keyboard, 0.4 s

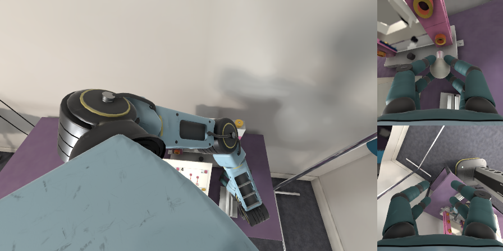R 482 422 -24, 0 100 0, -84 0 -54, 39, tips 18 -27 131, 19 28 131, -19 27 131, -19 -27 131. L 177 723 232, -16 60 78, 93 35 -8, 13, tips 19 14 130, 19 -15 130, -19 -16 130, -19 15 130. Base. Head 52 56. Camera 1542, 0 83 56, 100 0 0

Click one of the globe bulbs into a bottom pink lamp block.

R> x1 L> a1 f1 x13
